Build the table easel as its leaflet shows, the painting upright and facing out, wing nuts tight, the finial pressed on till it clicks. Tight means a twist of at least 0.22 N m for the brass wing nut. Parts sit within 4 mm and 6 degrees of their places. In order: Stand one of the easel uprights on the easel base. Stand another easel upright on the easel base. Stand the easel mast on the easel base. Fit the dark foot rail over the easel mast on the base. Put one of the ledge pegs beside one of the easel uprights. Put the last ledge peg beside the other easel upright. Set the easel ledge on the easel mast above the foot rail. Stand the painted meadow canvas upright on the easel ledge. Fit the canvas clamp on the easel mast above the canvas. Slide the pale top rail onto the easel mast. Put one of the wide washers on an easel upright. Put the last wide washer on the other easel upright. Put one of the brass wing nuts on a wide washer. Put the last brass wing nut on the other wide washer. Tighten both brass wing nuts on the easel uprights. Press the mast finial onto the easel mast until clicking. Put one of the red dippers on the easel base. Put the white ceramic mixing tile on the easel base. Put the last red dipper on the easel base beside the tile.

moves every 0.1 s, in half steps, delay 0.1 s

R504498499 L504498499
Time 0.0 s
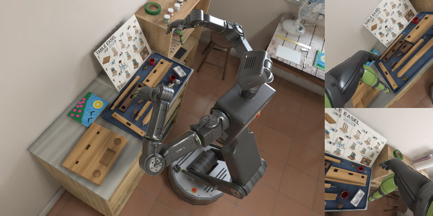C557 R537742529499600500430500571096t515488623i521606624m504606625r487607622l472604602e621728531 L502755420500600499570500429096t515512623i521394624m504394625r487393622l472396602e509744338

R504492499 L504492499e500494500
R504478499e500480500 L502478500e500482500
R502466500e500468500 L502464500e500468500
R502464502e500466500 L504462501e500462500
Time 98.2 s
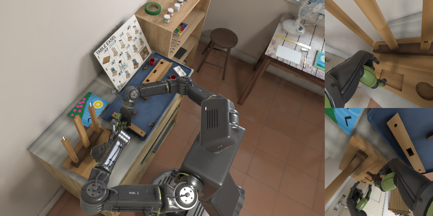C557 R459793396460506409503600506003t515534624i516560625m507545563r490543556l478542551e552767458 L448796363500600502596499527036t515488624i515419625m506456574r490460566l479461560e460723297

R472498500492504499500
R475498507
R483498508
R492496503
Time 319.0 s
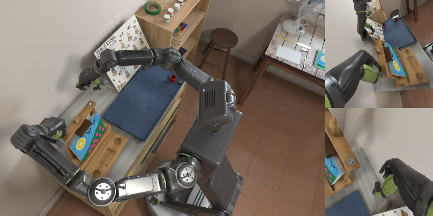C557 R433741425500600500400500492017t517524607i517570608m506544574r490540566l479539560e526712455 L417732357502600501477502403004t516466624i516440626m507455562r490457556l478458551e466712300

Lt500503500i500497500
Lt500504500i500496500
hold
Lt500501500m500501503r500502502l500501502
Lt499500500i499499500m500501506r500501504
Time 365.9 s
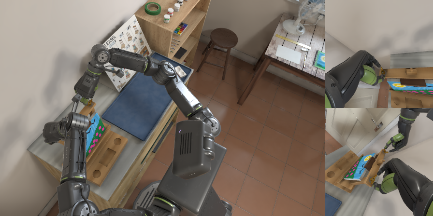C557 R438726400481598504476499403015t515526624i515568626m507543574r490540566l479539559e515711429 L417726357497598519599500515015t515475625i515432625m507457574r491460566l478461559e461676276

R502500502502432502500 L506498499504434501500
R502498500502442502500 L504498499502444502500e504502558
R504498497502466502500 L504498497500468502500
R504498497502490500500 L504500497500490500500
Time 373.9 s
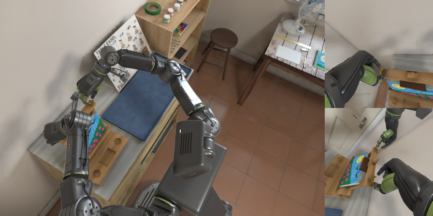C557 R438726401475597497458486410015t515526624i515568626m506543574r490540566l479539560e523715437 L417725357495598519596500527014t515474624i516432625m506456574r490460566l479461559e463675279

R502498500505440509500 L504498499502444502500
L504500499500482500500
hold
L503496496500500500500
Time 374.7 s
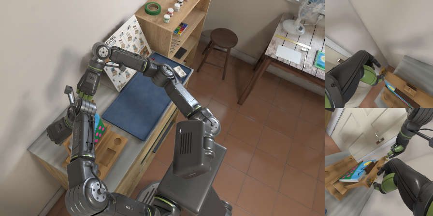C557 R438727400473596491484486402010t515529624i515565626m506543574r490540566l479539560e518717433 L418727357489598518585500553010t516471624i516435625m506456574r490460566l479461559e463675287

R502528498500510498500t500504500i501494500 L504528497500500500500t500497500i500504500
R504516497499524496500i501494500 L502516498500520500500i500504500
R503506496497558492500t500503500i501494500e544494530 L501506496498556498500t499497500i500505500
R503500496492588487500t500501500i500497499 L501500496496586497500t499497500i500505500
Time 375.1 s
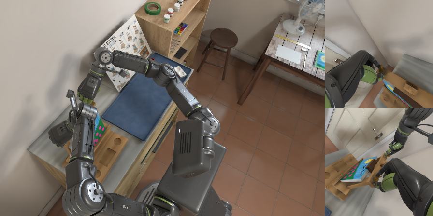C557 R438732401475597496461486409005t514531624i516559626m506543574r490540566l479539560e523718438 L418732357493598518593500537006t516468624i516439626m506456574r490460566l479461559e460677282

R503498496488596483500t502506498i501493497m500500499r500500499l500500499 L503498496494596499500t499499500i500503499
R499498496486596484500t502511497i501489496m500500497r500500497l501500497 L502500498492596499500t499494498i501508497m500500498r500499498l500500499
R500498498482596482500t503512496i502487495e524448495 L502498500488598502500t499490497i502513495m500500497r500500497l500500497e471546447
R502498498478598483500t503512497m500500497r500500497l501500497 L504498501485598506500i502514495m500500497r500500497
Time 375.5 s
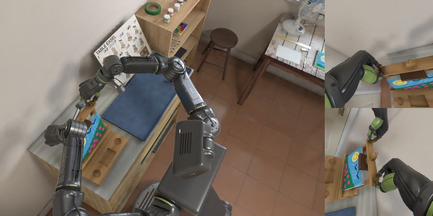C557 R438732400487599500409488460003t513532624i516557625m506544572r490540564l479539557e531710441 L417732356504599512594500465003t516466624i515440625m506456572r490460564l479460558e454686266

R504496499476600485500i502487496m500500497r500500497 L506498501485598510500m500500497r500500497l501500497
R504496499474600487500m500500497r500500497l500500498 L506496501485600512500m500500497r500500497e472546488
R504498499473602491500 L506496499488602516500m500500497r500500497l501499498
R504498499473604495500m500500497r500500497l500501498e481456462 L506498499492604517500m500500497r500500497l500500498
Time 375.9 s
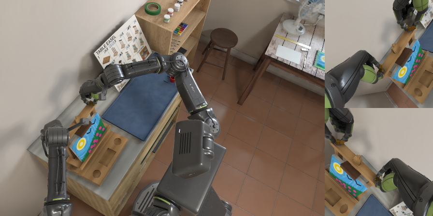C557 R438732400492599487406497535003t512533624i516557626m506544568r490540560l479539555e531700436 L417732356498600499545500411003t516466624i516440625m507456569r490460561l479460555e448696263

R506498497475606497500 L508498497496604519500
R506498497480608499500t505512497m500500497r500501497l500501498 L505498495500604518500t500491497i502512496m500500497r500499497l500500498e475542523
R505498495484608500500 L503498496502604516500t501493498i502510497m500500497l500499498
R505498495488606500500m500500497l500501498 L504498497504602512500t500494498i501508497m500500497
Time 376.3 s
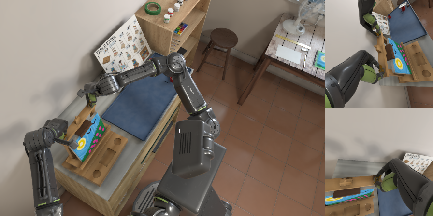C557 R438732400478596482461509592003t512533624i516557626m506544565r491541557l479541552e524692425 L417732356485599505468500405003t516466624i516441625m507456565r490459557l479460552e442706267

R503498496491606495500m500501498r499501499e437486418 L504498497503604508500t500496499i501507498m500499497r500499499l500499499
R502498498493608491500 L502496498503604504500t500498499i501504499m500500499r500498500
R503496496495580493500 L504496499502578502500t500497499m500500501l500500501e502504578
R503496496497536496500m500500499r500502499 L506498499502536502500t500495498i501505498
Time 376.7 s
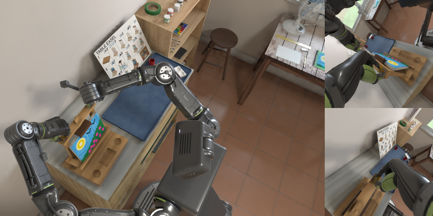C557 R437732401473596495532514594003t512532624i516557625m506545563r490542556l478541551e512690409 L417732357490598518414501449005t516468624i516441625m507455563r490458557l478459552e440710283

Lt499496499i500503499
Lm500500501r500500501
L504496499t500494499i501504499
Lt500493498i501505498
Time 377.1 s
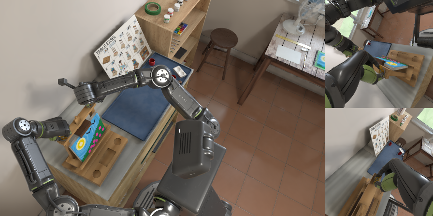C557 R438732401474596496535514593003t512532624i516557626m506545563r490543556l478541551e511691408 L417732356490598519412500452005t516468624i516441625m507456565r490457558l478459553e440710284

Lt500492498i501506498m500500499r499500499l500499499
Lt500491497i501507498
Lt500492498i501506499r500499498
R504496497500494502500t503506498i501494498 L504498499500494500500t500496499i501503499r500500499
R504496497500486502500t500499500i500499500 L504498499500486500500t500501500i500500499m500500501r500500501l500501501
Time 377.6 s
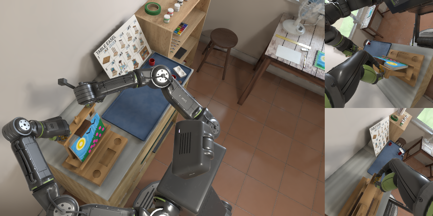C557 R438732401473596496534514593004t512532624i516557626m506545563r490543556l478541551e512690409 L417732357490598518413500450004t516468624i516441625m507456564r490457556l478458552e440710283

R504484497500476502500t500498500i500502500 L506484499500476500500t500502500i500498500
R502462500501468504500t500496500i500504500 L506462499500468500500t500504500i499496500
R502460502503450504500t500493500i499509499m500500502r500499502l500499501e534484526 L504460499498450500500t500505500i499494500m500500502r500500502l501500501
R504478503504424503500t502495500i499509499m500497504r500496503l501497503e547494552 L504478503496424499500i499494500m500499504r500502503l500500503e511474448
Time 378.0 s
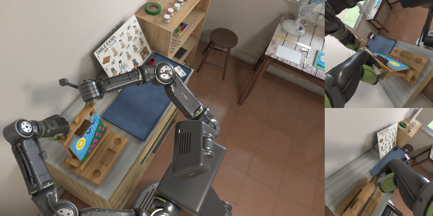C557 R437726400473596489507513599011t512528624i516562626m506545563r490543556l478541551e517688413 L417726356486598514430500429010t515472624i515437625m507456565r490457558l478459553e441707277

R504494503508406503500t502498500i499506500m500499507r500499505l500498505e552512570 L505494505495408495500m499499504r500501503l501502505e514474442
R501498504510398503500t502500500m500500504r500499504 L503498506497402490500i500497500m499501506r500503504
R499498504514398500500m500500503r500501505l500500502 L501498506500402486500r500502504l501501503e519468463
R498498500518398500500i500499500m500500502l501500502 L498498502502402484500i500499500m500501504
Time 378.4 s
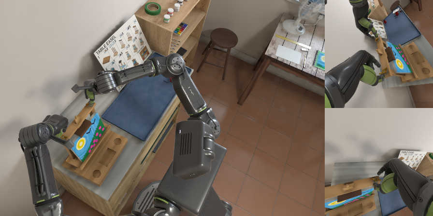C557 R437726400484597481438505578015t514525624i515569626m506543569r490541562l478539556e527692428 L418726357488599501494500400015t515474624i515432625m506456572r490461563l478461558e445700266

R501498496522400501500m500500502r500500503e521534540 L500498500504402481500r500500502l500500502
R501498496527400503500m500500502l501500502 L500498498508400481500e527456492
R503498496527400507500m500500502r500500502l500500502 L500496498512400482500m500500501r500499501
R506498497528400510500m500500502r500499501 L500496498514400486500r500499501l501500500e531452508
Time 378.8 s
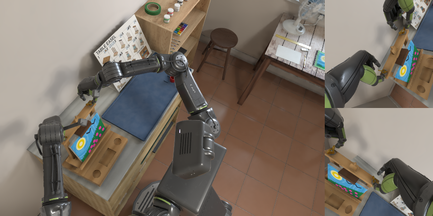C557 R437726400493599492401494512015t515525624i515568626m507543571r490541565l479539558e530700436 L417725357502600502564500423015t515474624i515432625m506457574r490460565l478461560e451691264

R506498499526402515500m500500502l500500501 L502498498515402490500
R506498499522402517500m500500502 L503498496515402492500
R506500499521400519500m500501502 L503498496516400496500e537450548
R504500501517400520500 L504498497514400498500
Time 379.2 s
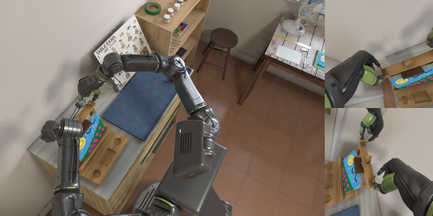C557 R438726400483599501421487440015t515525624i515568626m507543573r490540566l479539559e528711439 L417726356502599516599500487015t515474624i515432625m506457574r490460566l479461560e458680270

R504500501513400519500e455530482 L506496499510400501500
R504500501510400517500 L504498499504402501500e523482596
R504498501508422513500 L504498499502424502500
R502500498503462506500 L504500499502464502500
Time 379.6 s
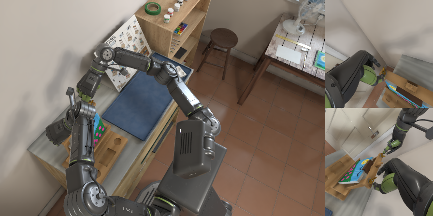C557 R438726401473596492479486403015t515525624i515568626m507543574r490540566l479539559e519716434 L418726357489598517585500553015t515474624i515432625m506457574r490460566l479461560e464675287

L504498497500490500500
R503496496502500500500
hold
hold
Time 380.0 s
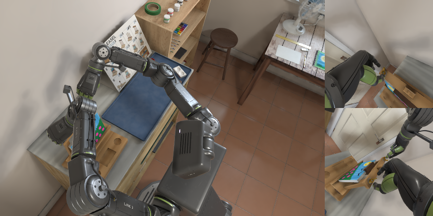C557 R438726400473596491484486402015t515525624i515568626m507543574r490540566l479539559e518716433 L418725357488598517582500557015t515474624i515432625m506457574r490460566l479461560e464675289

hold
hold
R500498498 L500500498
hold
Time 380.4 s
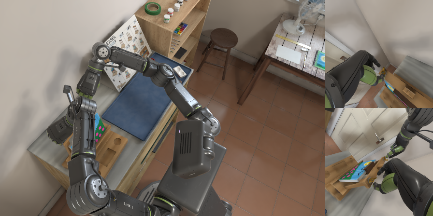C557 R438726400473596491483486402015t515525624i515568626m507543574r490540566l479539559e517716432 L418726357488598517582500557015t515474624i515432625m506457574r490460566l479461560e464675289

L501500496
L502500498
hold
R502502498t500505500i500494500 Lt500496500i500503500
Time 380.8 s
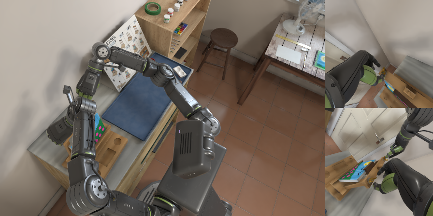C557 R438726400473596491483486402015t515525624i515568626m507543574r490540566l479539559e517716432 L417726357488598517582500557015t515474624i515432625m506457574r490460566l479461560e464675289

R502516498 L502514498500496500500
R504530499500502500500t500505500i500494500 L502532498500494500500t500496500
R502528502500508500500t500504500i501494500 L500532500500502500500t500496500i500503500
R502518500500522498500t500504500i501494500 L500520500500518500500
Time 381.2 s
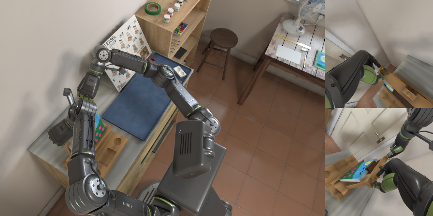C557 R438731401472596492481486403006t515531624i515561626m507543574r490540566l479539559e519719435 L417731357488598516582500557009t515469624i515435625m506457574r490460566l479461560e462677289

R503508496497554492500t500504500 L502508498500554498500t500497500i500503500
R503502496492586487500t501503499i500496498e553482533 L503500496498586498500t500497500i500503500
R501500496488596483500t503507498i501491497m500500497r500501498l500501498 L503498496494598499500t499501500i500499500
R499500496485596482500t504512496i502487495r500500497l501500497 L502498498490598499500t499497499i500504499r500500499
